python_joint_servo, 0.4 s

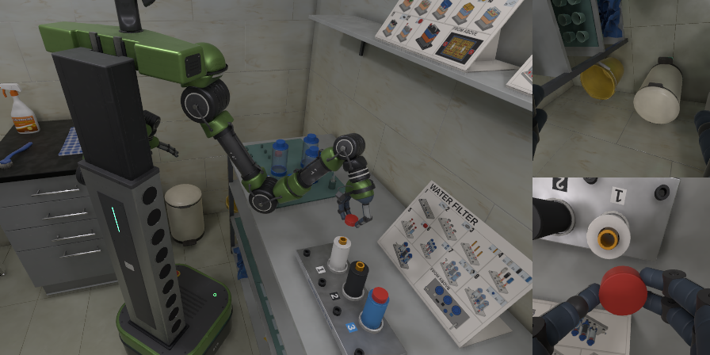R joints 80 28 113 -24 -107 -156, 127 -730 216, 1 1 -100, 47 88 1, 30, tips 0 -23 144, 12 24 146, -12 23 146. L joints 6 -32 144 -23 -109 -64, 300 255 37, 41 -17 -90, -51 78 -37, 126, tips 0 75 145, 12 -74 147, -12 -74 147. Torso joints 628. Base. Camera -690 -847 883, 74 38 -56, 48 -88 4
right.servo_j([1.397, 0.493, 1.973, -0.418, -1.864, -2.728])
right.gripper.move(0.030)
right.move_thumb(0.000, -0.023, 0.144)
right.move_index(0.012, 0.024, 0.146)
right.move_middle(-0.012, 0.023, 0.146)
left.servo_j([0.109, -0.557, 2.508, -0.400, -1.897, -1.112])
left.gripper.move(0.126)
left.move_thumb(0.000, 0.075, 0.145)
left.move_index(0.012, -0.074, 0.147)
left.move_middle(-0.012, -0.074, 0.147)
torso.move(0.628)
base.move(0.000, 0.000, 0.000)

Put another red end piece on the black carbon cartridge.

right.servo_j([1.580, 0.604, 1.734, -0.457, -1.760, -2.620])
right.gripper.move(0.015)
right.move_thumb(0.000, -0.009, 0.140)
right.move_index(0.012, 0.010, 0.142)
right.move_middle(-0.012, 0.011, 0.142)
left.servo_j([0.110, -0.557, 2.508, -0.400, -1.897, -1.113])
